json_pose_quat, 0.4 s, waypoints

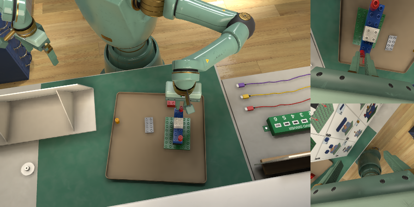R 475 -5 218, 0 0 -100, 0 -100 0, 110. L 359 492 120, 0 0 -100, 45 -89 0, 14. Base. Camera 790 671 978, -40 -27 -88, -52 86 -2
{"right": {"position": [0.475, -0.005, 0.218], "rotation": [0.000, -1.000, 0.000, 0.001], "gripper": 0.110}, "left": {"position": [0.359, 0.492, 0.120], "rotation": [0.001, -0.973, -0.233, -0.001], "gripper": 0.014}, "base": [0.000, 0.000, 0.000]}

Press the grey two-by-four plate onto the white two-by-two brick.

{"right": {"position": [0.475, -0.005, 0.217], "rotation": [0.000, -1.000, 0.000, 0.000]}, "left": {"position": [0.360, 0.490, 0.135], "rotation": [0.001, -0.972, -0.233, -0.001]}}
